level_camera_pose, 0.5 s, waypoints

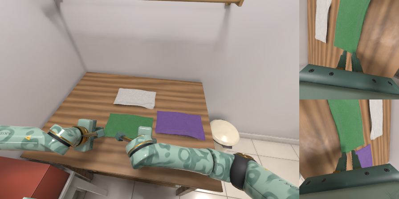R -22 523 239, -1 82 57, 11 -57 82, 16. L -223 521 265, 18 82 54, -11 56 -82, 16. Base. Head 6 49. Camera 641, 0 75 66, 100 0 0
R495631310499582557511443582016 L444630316518582554489556418016 B500500500 E500500

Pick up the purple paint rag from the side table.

R498629312503584554519447583036 L445627318519581555489557419026
